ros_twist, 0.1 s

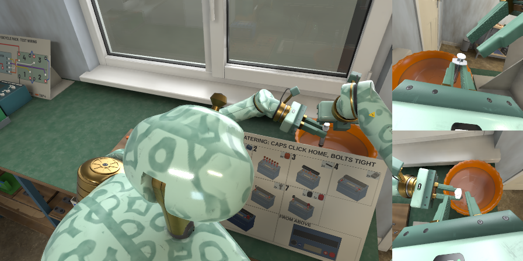R 710 14 237, 51 35 -79, 57 -82 1, 36. L 728 33 172, 27 -93 -25, -96 -28 0, 15. Base. Camera 22 -180 772, 50 57 -66, 71 -70 -8

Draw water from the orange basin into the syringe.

right_twist: {linear: {x: -0.003, y: -0.004, z: -0.043}, angular: {x: 0.00, y: 0.00, z: 0.00}}
right_gripper: {position: 0.036}
left_twist: {linear: {x: -0.002, y: -0.006, z: -0.047}, angular: {x: 0.00, y: 0.00, z: 0.00}}
left_gripper: {position: 0.000}
cmd_vel: {linear: {x: 0.000, y: 0.000}, angular: {z: 0.00}}
